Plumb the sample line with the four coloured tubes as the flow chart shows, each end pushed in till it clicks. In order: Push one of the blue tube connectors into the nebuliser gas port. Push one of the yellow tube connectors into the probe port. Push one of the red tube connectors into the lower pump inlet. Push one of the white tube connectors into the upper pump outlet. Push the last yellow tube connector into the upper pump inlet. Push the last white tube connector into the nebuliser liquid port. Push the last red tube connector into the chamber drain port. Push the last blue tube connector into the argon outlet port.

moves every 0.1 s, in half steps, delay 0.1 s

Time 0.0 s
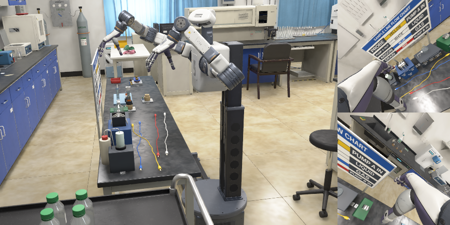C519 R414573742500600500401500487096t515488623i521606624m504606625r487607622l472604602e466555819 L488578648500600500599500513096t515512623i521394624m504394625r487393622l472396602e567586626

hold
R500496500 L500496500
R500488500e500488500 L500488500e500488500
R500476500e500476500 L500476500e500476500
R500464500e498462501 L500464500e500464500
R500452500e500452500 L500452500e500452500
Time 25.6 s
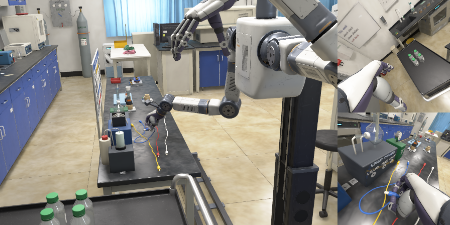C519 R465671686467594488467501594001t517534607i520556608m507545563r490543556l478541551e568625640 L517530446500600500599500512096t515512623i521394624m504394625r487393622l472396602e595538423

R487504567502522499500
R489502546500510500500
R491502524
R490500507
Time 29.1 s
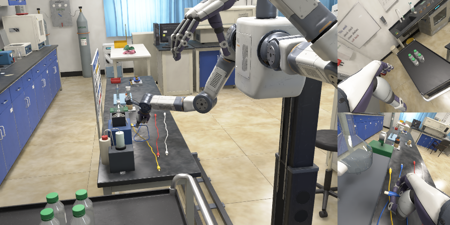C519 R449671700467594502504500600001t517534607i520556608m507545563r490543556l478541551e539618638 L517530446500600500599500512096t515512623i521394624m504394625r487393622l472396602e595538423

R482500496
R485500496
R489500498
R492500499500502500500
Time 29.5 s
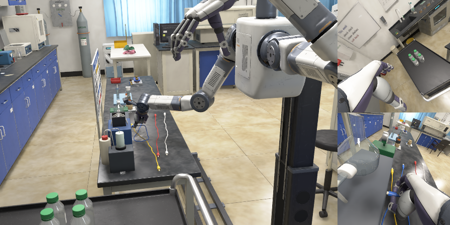C519 R446671700468595502505500600001t517534606i520556608m507545563r490543556l478541551e536616638 L517530446500600500599500512096t515512623i521394624m504394625r487393622l472396602e595538423

R490498497
R489498498
hold
hold
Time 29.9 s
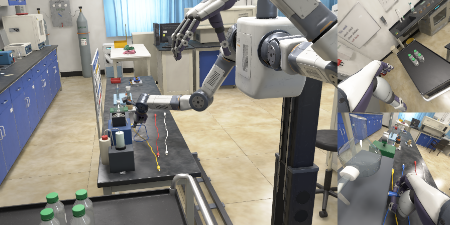C519 R445671700468595502506500600001t516534606i520556608m507545563r490543556l478541551e534615638 L517530446500600500599500512096t515512623i521394624m504394625r487393622l472396602e595538423

R493500498
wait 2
R492500496498504501500t504515492i502485491m500500501r500500501l500500501
R490500497498506501500t506525484i505477483r500500502
R488500497500508500500t507529478i506474477r500500501
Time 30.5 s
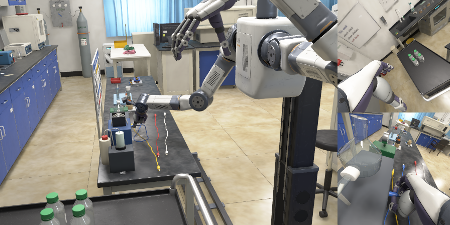C519 R445671700468595502507500600001t516534606i519556608m507545563r490543556l478541551e534615638 L517530446500600500599500512096t515512623i521394624m504394625r487393622l472396602e595538423

R486500498501508502500
R482498499501510502500t507530478i507473477m500500499r500500499l501500499
R479498498501514502500t507529478
R474498499500518500500
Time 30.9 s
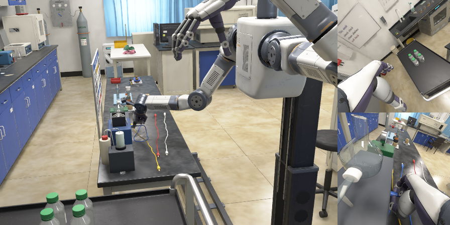C519 R444671699468595504513500599000t515535606i519556608m507545563r490543557l478541551e531614637 L518530446500600500599500512096t515512623i521394624m504394625r487393622l472396602e595538423

R469498495500524500500
R462496493498532501500
R458496491501536502500
R461494491501526502500
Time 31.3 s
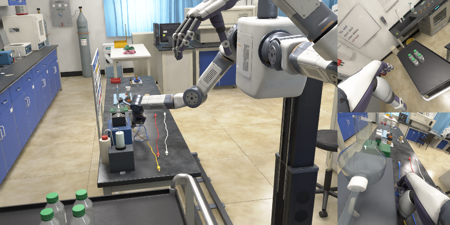C519 R443672699469595508527500596000t511537605i519556608m507545563r490543556l478541551e525610637 L518530446500600500599500512096t515512623i521394624m504394625r487393622l472396602e595538423

Rt512526481
hold
hold
hold
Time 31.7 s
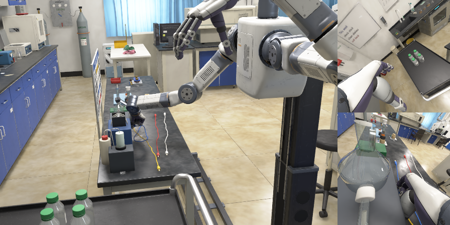C519 R442672699469594512538500593000t507540604i519557608m507545563r490543556l478541551e521606637 L518530446500600500599500512096t515512623i521394624m504394625r487393622l472396602e595538423

R476494491499498498500
R476492488
R470492487
R466492485500502497500
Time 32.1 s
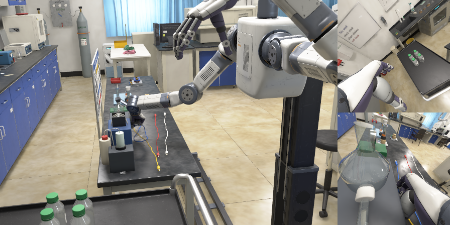C519 R442671699468594512537501593000t507540604i519557608m507545563r490543556l478541551e521607637 L518530446500600500599500512096t515512623i521394624m504394625r487393622l472396602e595538423

R465492486500502497500
R466492485
hold
R466492485
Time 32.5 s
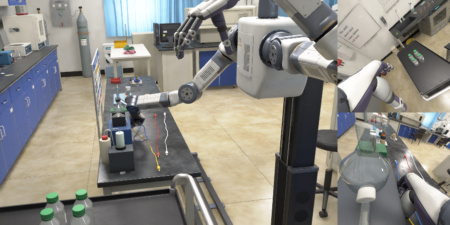C519 R441671699468594512537501593000t506541604i519557608m507545563r490543556l478541551e520606637 L519530447499600500599501512096t515512623i521394624m504394625r487393622l472396602e595538423

hold
R470492487499498496500
R480494490499490496500
R490494493501480494500
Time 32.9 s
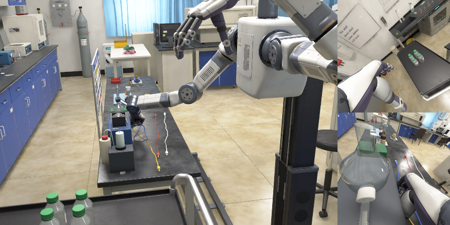C519 R441671699467594512537501593000t506541604i519557608m507545563r490543556l478541551e521607637 L518530447500600500599500512096t515512623i521394624m504394625r487393622l472396602e595538423

R498494494501468494500
R502494496500468497500
R501494494
R498494494502492499500
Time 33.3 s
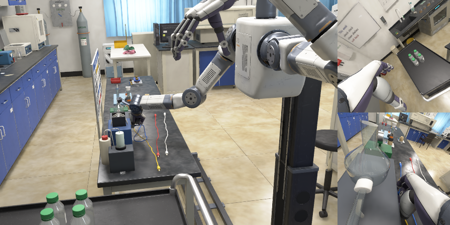C519 R442671699468594506521501598000t508540604i519557608m507545563r490543556l478541551e527612637 L517530446500600500599500512096t515512623i521394624m504394625r487393622l472396602e595538423

hold
hold
R500498497500500500500
hold
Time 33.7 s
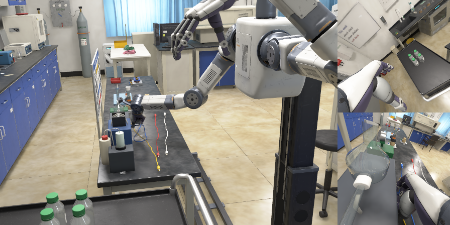C519 R442671699468595506518500598000t508540605i519558608m507545563r490543556l478541551e528612637 L517530446500600500599500512096t515512623i521394624m504394625r487393622l472396602e595538423

hold
hold
R502498499500500500500
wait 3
Rt511524481i506472477
R500498497t506512492i503484491
R499496496500498500500t500499500i500499500
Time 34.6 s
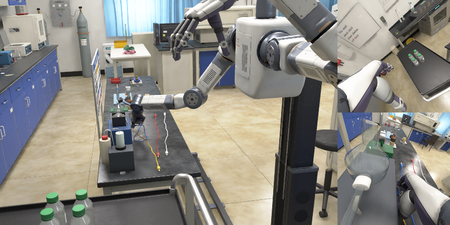C519 R442671699468595506519500598000t509540605i519557608m507545563r490543556l478541551e528612637 L517530446500600500599500512096t515512623i521394624m504394625r487393622l472396602e595538423

R498496494t500498500i500502500
Rt501497500i500504500
Rt503491500i499508498m500499503r500499502l500499501
Rt506491501i499507498m500500506r500497504l500499503
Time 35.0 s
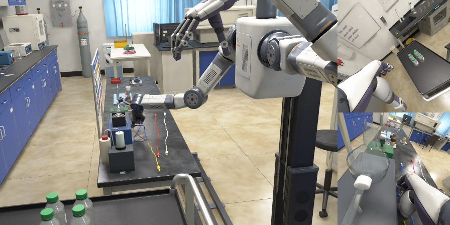C519 R442671698468595506518500598002t508536605i518561609m507544563r490543556l478541551e528612637 L517530446500600500599500512096t515512623i521394624m504394625r487393622l472396602e595538423

Rt507495501i499504499m500500506r500498506l501497504
Rt506499501i500499500m500500506r500499504l501499505
Rt506499501m500499505
R497498500501500502500t506500501m500500504r500500502l500500502
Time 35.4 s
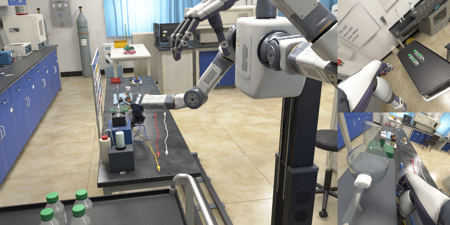C519 R442671698468595505518500598010t513530606i517566608m507544570r490540562l479539555e528612637 L517530446500600500599500512096t515512623i521394624m504394625r487393622l472396602e595538423

R508498504500490503500t507500501r500500502l500500502
R526500508499476506500r500500502
R534500509501474504500t506500500r500500502l500500502
R532502506t501500500r500500502
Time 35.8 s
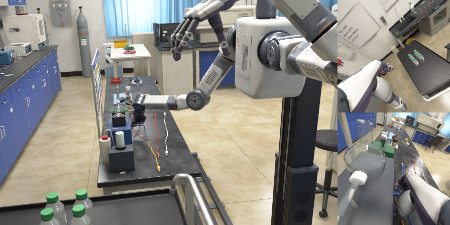C519 R444671699467594503511501599010t519529607i518565608m507544574r490540564l479539558e533615637 L517530446500600500599500512096t515512623i521394624m504394625r487393622l472396602e595538423

R517500502t498500500
Rt497500500
R500500500
hold
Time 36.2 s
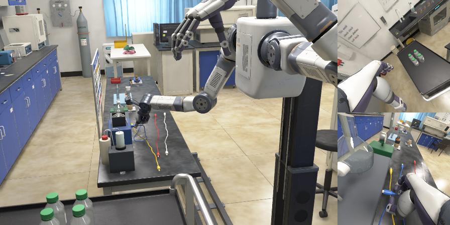C519 R448671699465594501504500600010t519529607i518565608m507544574r490540566l479539560e539618637 L517530446500600500599500512096t515512623i521394624m504394625r487393622l472396602e595538423

Rt499500500
hold
hold
Rt500505500i501495500
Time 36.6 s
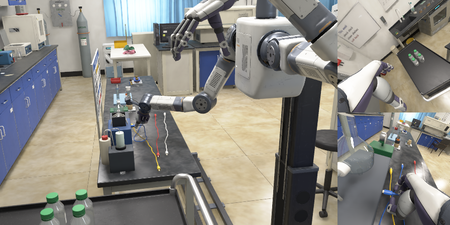C519 R448671699465594501505500600009t518530607i518565608m507544574r490540566l479539560e539618637 L517530446500600500599500512096t515512623i521394624m504394625r487393622l472396602e595538423

Ri500495500
Ri500495500
Ri500495500
Ri501495500
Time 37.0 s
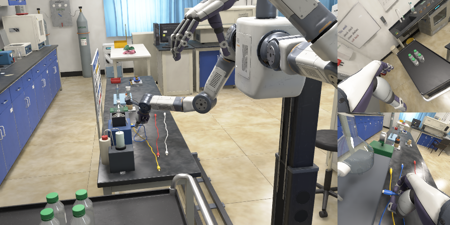C519 R448671699465594501505500600003t518534607i518560608m507544574r490540566l479539560e539618637 L517530446500600500599500512096t515512623i521394624m504394625r487393622l472396602e595538423

Rt500502500i501495500
Rt500503500i501495500
Rt500499499i500499499
Rt501506495i501494495m500500499r500500499l500500499
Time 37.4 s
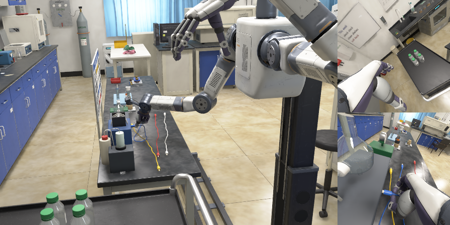C519 R448671700465594501505500600000t518535607i519555609m507544574r490540566l479539560e539618637 L517530446500600500599500512096t515512623i521394624m504394625r487393622l472396602e595538423

Rt501513492i502489492m500500497r500500497l501500497
Rt502517490i503485490
R494500499498504501500m500500497r500500497l501501497
R489498498500508500500t502515491i502486492m500500497r500500497l501500497
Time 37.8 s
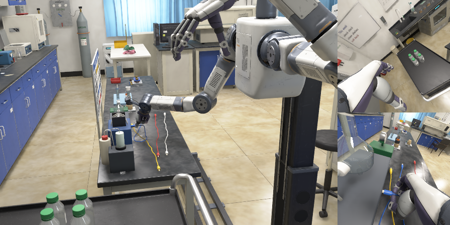C519 R448671699465594501505500600000t517535606i519554607m507544571r490540563l479539557e539618637 L517530446500600500599500512096t515512623i521394624m504394625r487393622l472396602e595538423

R483498498501512502500t502513492i502488493m500500497r500500497l500500498
R478496497501514502500t502515491i502486492m500500497r500500497l500500498
R472496493500514503500t503517490i503485490m500500497r500500497l500500498
R467496492498516501500i503484490m500500497l500501498
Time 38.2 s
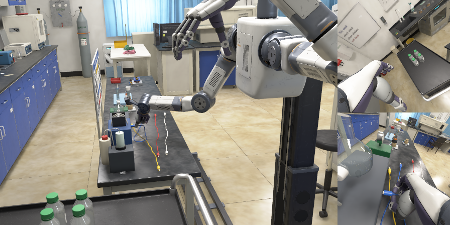C519 R448671700466594504511500599000t516535607i520554607m507544568r490540560l479539554e536617636 L518530446500600500599500512096t515512623i521394624m504394625r487393622l472396602e595538423

R463496490500518500500t504518489m500500497r500501498l500501498
R460496487500518500500
R464496489501512502500i503484490m500501498l500501499
Rr499501499
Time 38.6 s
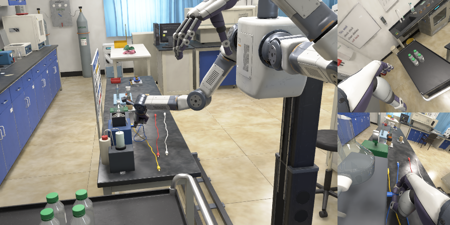C519 R447671700467594507523500597000t514538606i519554607m507544564r491541557l479540552e531614636 L518530446500600500599500512096t515512623i521394624m504394625r487393622l472396602e595538423

hold
hold
R468492491501496502500t506516490r500502499l500501500
R478494494501486502500
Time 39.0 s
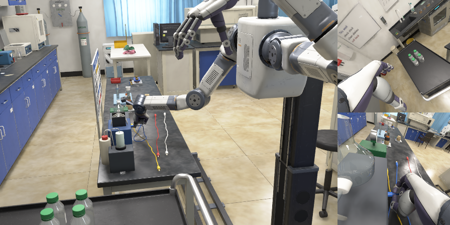C519 R447671700467594508526500597000t514539606i519554607m507545563r490541556l478541551e530614635 L518530446500600500599500512096t515512623i521394624m504394625r487393622l472396602e595538423

R488496497501474502500
R499496498501468502500
R507498500501472502500i504482489
R508498497500484500500
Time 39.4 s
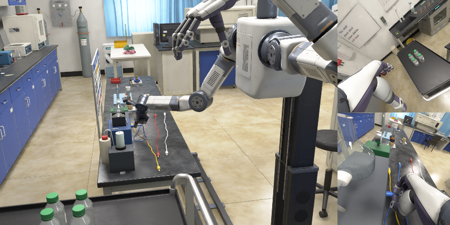C519 R447671700465594504511500599000t515539607i519553608m507545563r490543556l478542551e536617636 L517530446500600500599500512096t515512623i521394624m504394625r487393622l472396602e595538423

hold
Rt505517488i504483488
hold
hold
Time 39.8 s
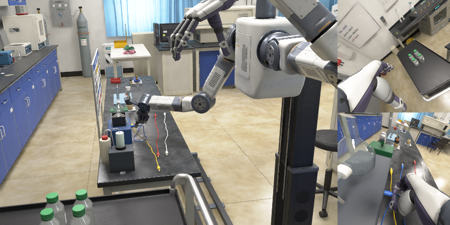C519 R447671700465594502506500600000t516538607i519553608m507545563r490543556l478542551e537618637 L517530446500600500599500512096t515512623i521394624m504394625r487393622l472396602e595538423

R502498499
hold
hold
hold
R502498499
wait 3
Rt504517488
R504500499t503511493i502491493m500500502r500499502l501499502
Rt502499498i500504498m500499507r500498506l500499503
Rt502491500i498513499m500497509r500496507l501498507
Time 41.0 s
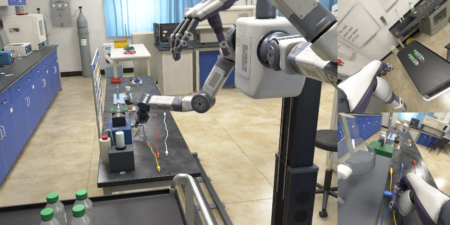C519 R447671700465594502507500600000t516538607i519553608m507545564r490542557l478541552e537617637 L517530446500600500599500512096t515512623i521394624m504394625r487393622l472396602e595538423

R504498499t501489501i498514500m499499508r500499507l500499504
Rm499500505r500500504
Rt500497500i500503501r500500502l500500502
Rt500500499r500500501
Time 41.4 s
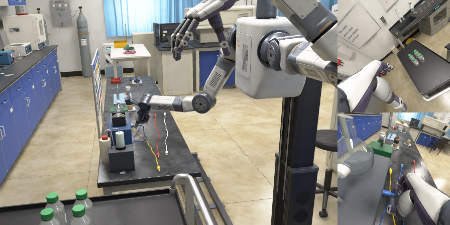C519 R448671699465594502507500600012t517527608i518567608m506543574r490540565l478540557e538618636 L517530446500600500599500512096t515512623i521394624m504394625r487393622l472396602e595538423

Ri500499500r500500501
Rl500499501
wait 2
R503496500l501500500
R514484502
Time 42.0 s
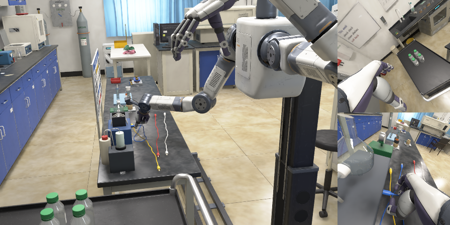C519 R448671699465594502507500600012t517528607i518566608m506543574r490540566l478539559e538618636 L517530446500600500599500512096t515512623i521394624m504394625r487393622l472396602e595538423

R531468502500498500500
R550454493500492500500e566524511
R559450471500482500500e588528514
R555458434500464500500e607530510
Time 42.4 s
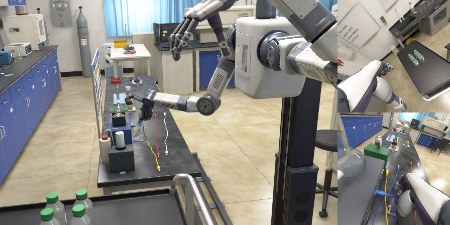C519 R454665699465594501504500600011t517528607i518566608m506543574r490540566l479539559e544620636 L517530446500600500599500512096t515512623i521394624m504394625r487393622l472396602e595538423

R545474397500446500500e618522517
R538490370500434500500e618514522
R533496361500430500500e607504523
R531500355497430500500e592500519
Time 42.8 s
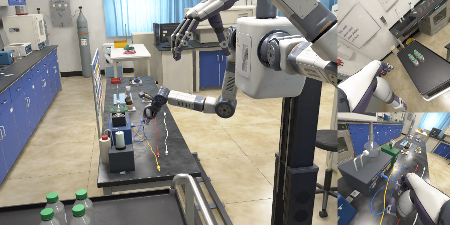C519 R463660679467594490470499595011t517528607i518566608m506543574r490540566l479539559e564625639 L517530446500600500599500512096t515512623i521394624m504394625r487393622l472396602e595538423

R530498356497430500500
R529498359498430501500
R529498359500428500500
R529500359500430500500
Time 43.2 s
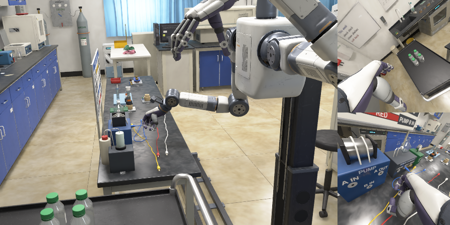C519 R469659651475594476431500573011t517528607i518566608m506543574r490540566l479539559e580624643 L517530446500600500599500512096t515512623i521394624m504394625r487393622l472396602e595538423

R528498357500428500500e519480548
R527500355497430500500
R528502360497430500500
R525518367497432500500
